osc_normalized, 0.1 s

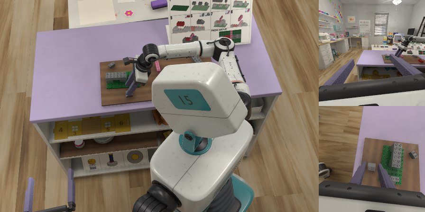R 547 -175 861, 30 30 -90, 71 -71 0, 42. L 395 355 1065, 74 -67 -10, -65 -74 16, 128. Base. Camera -164 439 2182, 35 -40 -85, -77 -64 -1

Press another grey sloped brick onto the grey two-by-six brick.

[0.003, -0.001, -0.048, 0.000, -0.001, 0.006, 0.35, 0.000, 0.000, 0.000, 0.000, 0.000, 0.000, -1.00, 0.000, 0.000, 0.000]
